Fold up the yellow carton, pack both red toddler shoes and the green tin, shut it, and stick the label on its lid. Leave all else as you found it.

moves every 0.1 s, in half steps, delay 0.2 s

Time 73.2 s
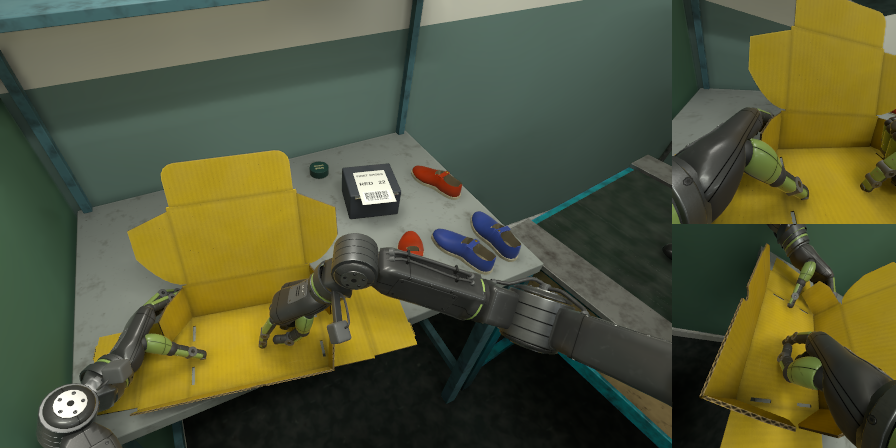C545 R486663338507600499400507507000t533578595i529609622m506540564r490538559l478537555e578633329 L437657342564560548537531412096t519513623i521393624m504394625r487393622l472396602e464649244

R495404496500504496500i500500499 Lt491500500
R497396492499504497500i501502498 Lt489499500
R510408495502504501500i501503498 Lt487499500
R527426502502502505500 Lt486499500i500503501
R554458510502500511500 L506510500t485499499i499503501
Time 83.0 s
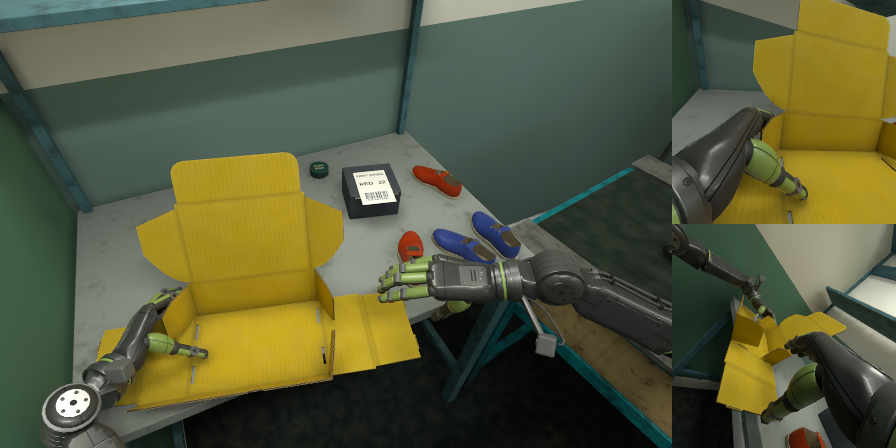C545 R534644342447583518416446498096t515488623i521606624m504606626r487607622l473602603e648639313 L438657342564559548537531412096t515512623i521396624m504394625r487393622l472396602e465649244

Li500505502
Li500506502
Li500507502
Li501508502
hold
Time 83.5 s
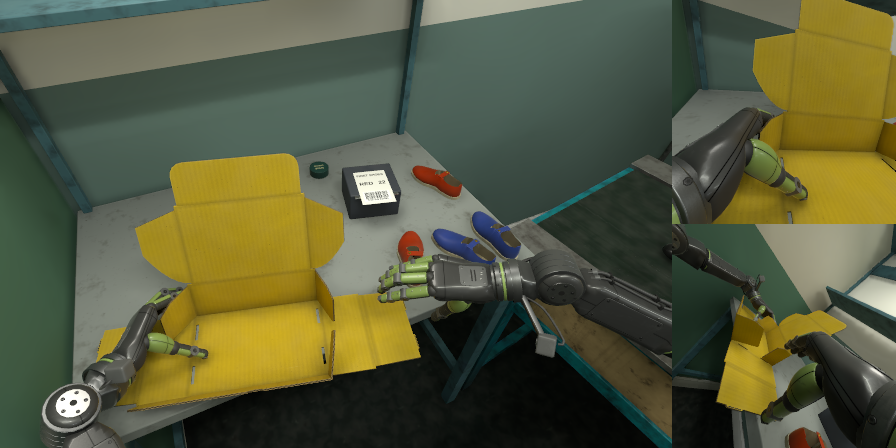C545 R534644342447583518416446498096t515488623i521606624m504606626r487607622l473602603e648639313 L438657342564559548537531412096t515513623i521398625m504394625r487393622l472396602e465649244

Li500507502
hold
R497502497t500508502i500494502m500495500r500495500l499495503 Lt480497497
R488512470500502500500t500516502i500483502m500488500r500488500l500489505 L503516497i500506501
R478522440500506500500t500515501l500489505 L503512497
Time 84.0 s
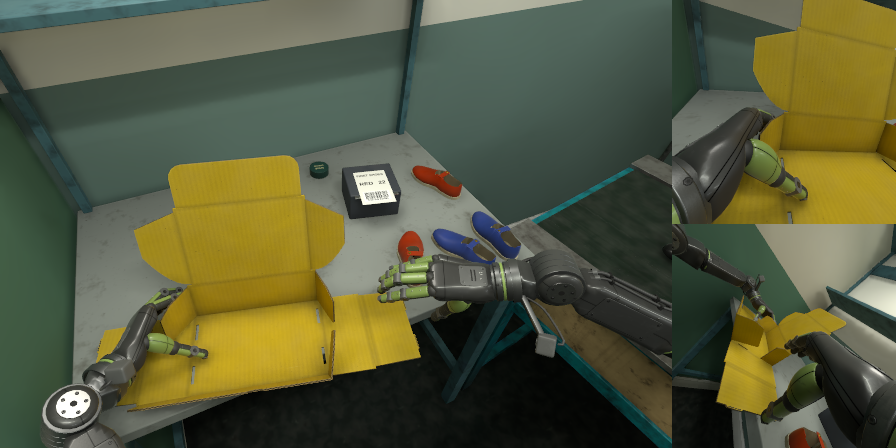C545 R534644342447583518416446498096t515488623i521606624m504606626r487607622l473602604e648639313 L438657342564559549538531413096t515513623i521400626m504394625r487393622l472396602e465649244

R473528425500508500500t500511500m500489500r500489500l500495502 Li501504501
R472528427500510500500t500500499i500503500m500499500l500501500 L503512499t481497497i501504501
R476534446t501515500i500494500m500494500r500494500l500499500
R482540469501504498500t500502500i500499499l500499500 Li501503500
R485544490i500500499
